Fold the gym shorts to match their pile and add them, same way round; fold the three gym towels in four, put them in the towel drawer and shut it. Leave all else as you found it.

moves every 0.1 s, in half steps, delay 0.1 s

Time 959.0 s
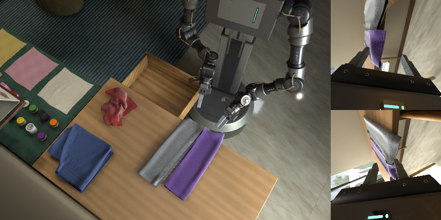C563 R535906464469543415513590541044e524876575 L565924438434537434528593525089e662865478

R489506515500510496500
hold
hold
R500500500
hold
R501504497500500500506
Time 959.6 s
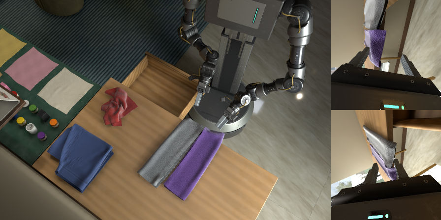C563 R534906465467544416516590541044e525876576 L565924438434537434528593525089e663865478

R503512492
R505520485499500503511
R508530477497500503500
R511538474496500502511
R511544469496500502500
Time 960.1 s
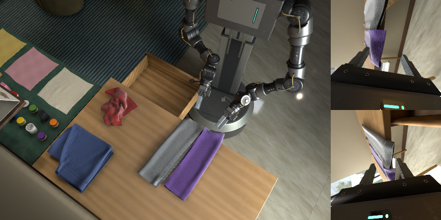C563 R536913461466542416514591539070e527876572 L565924438435537434528593525089e663865478

R511544469497500503509
R512540471497498503500
R510534477496498502505
R508526482496500502500
R504516490
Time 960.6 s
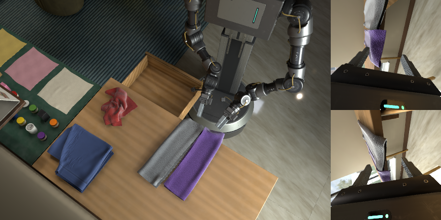C563 R538923454466538414512593536084e533876564 L565925438435537434528593525089e663865478

hold
hold
hold
R497502497 L498500494
R494502491 L494500490500500500503
R492500486 L491498482
